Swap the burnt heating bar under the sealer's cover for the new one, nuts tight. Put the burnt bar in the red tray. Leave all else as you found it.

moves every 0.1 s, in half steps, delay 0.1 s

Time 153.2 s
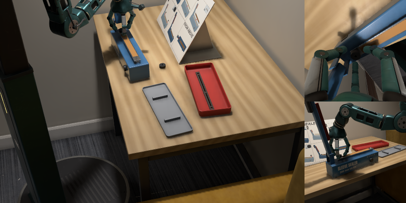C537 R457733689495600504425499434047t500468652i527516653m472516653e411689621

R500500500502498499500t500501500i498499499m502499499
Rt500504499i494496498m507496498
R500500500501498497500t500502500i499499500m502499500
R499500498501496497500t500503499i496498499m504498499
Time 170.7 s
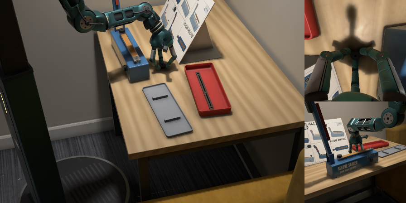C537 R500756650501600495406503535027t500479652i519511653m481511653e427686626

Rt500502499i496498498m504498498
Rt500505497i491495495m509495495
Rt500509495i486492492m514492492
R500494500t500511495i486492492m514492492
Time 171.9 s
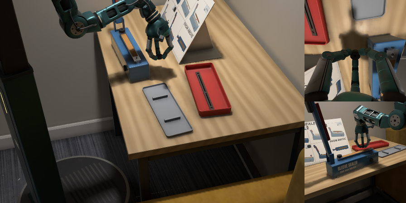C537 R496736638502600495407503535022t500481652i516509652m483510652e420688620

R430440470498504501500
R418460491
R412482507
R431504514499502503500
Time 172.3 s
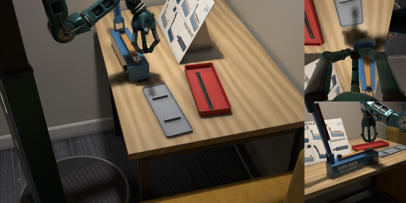C537 R481725632502600495407503537022t500481652i516509652m483510652e409689615

R462526510
R491530504
R500520500
hold
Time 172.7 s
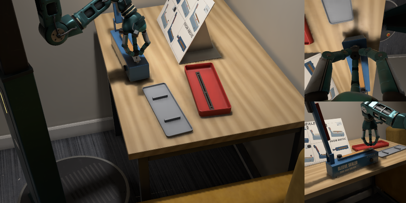C537 R474729634501600494408503538022t500481652i516509652m483510652e403689611

hold
hold
hold
hold
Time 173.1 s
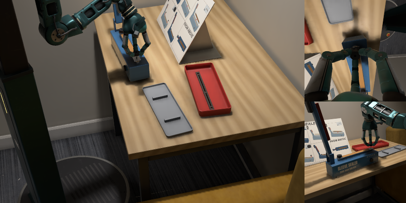C537 R474729634500600495408502538022t500481652i516509652m483510652e403689611

R503498501
hold
hold
hold
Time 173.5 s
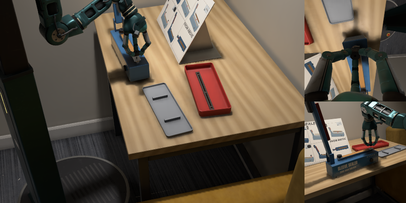C537 R474729634500600495408502538022t500481652i516509652m483510652e403689612

R498504501
R498510501
R498512501
R500510500
R500508500
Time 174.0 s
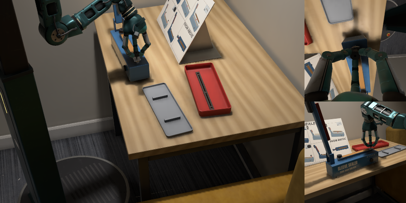C537 R474731634500600495408502538022t500481652i516509652m483510652e402689611

R500506500
R500504500
hold
hold
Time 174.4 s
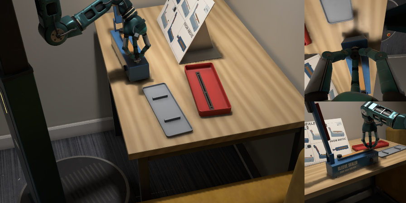C537 R474732634500600495408502538022t500481652i516509652m483510652e402689611

hold
Rt500507496i490494495m510494495
Rt500503499i497498499m503498499
Rt500499500i501500500m499500500
Rt500499500
Rt500498500i501501500m499501500
Rt500498500i502501500m498501500
Rt500494500i505503500m495503500
Rt500489500i510506499m490506499
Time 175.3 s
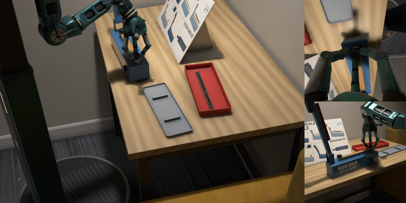C537 R474732634500600495408502538028t500478652i519511653m480511653e402689611

Rt500488500i511506500m490506500
hold
hold
hold
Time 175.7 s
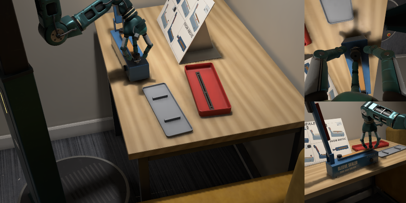C537 R474732634500600495408502538051t500466652i529517652m471517652e402689611

hold
R500498500
R502496499
R502494499
hold
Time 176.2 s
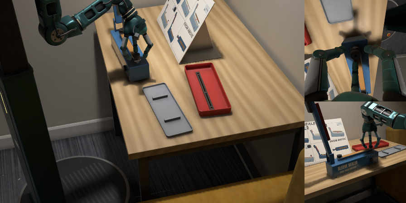C537 R474732634500600495408502538053t500465652i530517653m470517653e402689611

R500496500
hold
hold
hold
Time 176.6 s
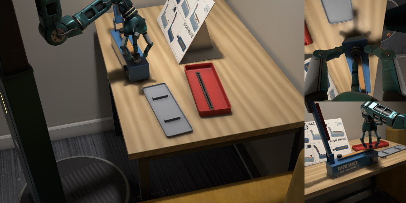C537 R474731634500600495408502538053t500465652i530517653m470517653e402689611

R491498491
R486498480
R491500473
R504502471
R515500481
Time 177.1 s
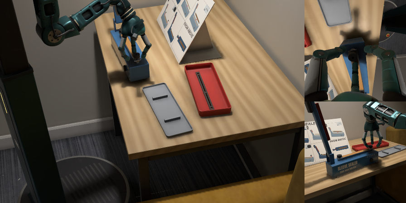C537 R473731631500600495408502538053t500465652i530517653m470517653e400689610

R521500492
R527502496499502498500m505497499
R529502490m507496499
R522502482m508495498
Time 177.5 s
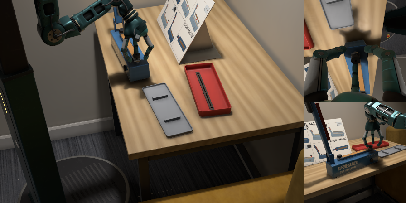C537 R476731629501600495408502538058t500465652i530517653m464521653e401689611

R517500480m510495498
R516498492m510494498
R514496506m511494498
R499496525m508495498
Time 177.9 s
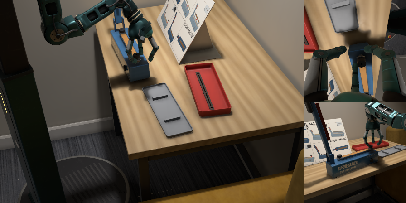C537 R480731627501600495408503539054t500465652i530517653m468518653e404690612

R482496536m499500500
R460500527m496502501
R450502507m495503501
R464504486
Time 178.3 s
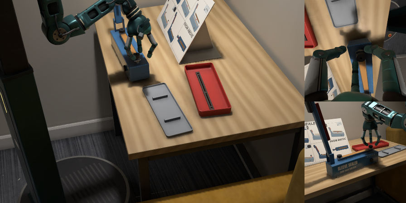C537 R477730632501600494408503539051t500465652i530517653m473516652e403690612

R492504475
R515502481
R523502493
R529502495
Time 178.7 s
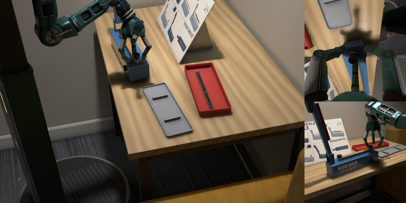C537 R473731629501600495408503539057t500465652i530518653m465520653e399689610

R528502489m506496499
R522500482m508496499
R517500480m509495499
R516498492m510494499
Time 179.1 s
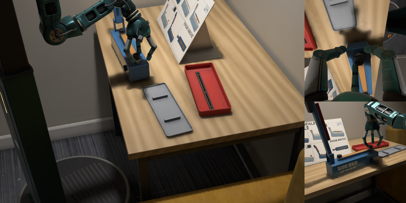C537 R478731628501600495408503539058t500465652i530518653m464521653e402689612

R514498506m511494498
R502496526
R482496536m500500499
R460498527m496502501
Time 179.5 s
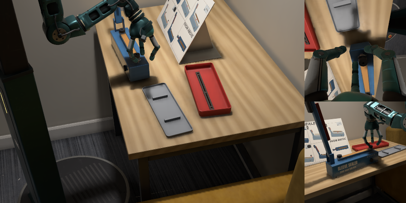C537 R481731629501600495408503539050t500465652i530518653m474515652e405690613

R449502505m495503501
R466504485
R492504475
R514504482
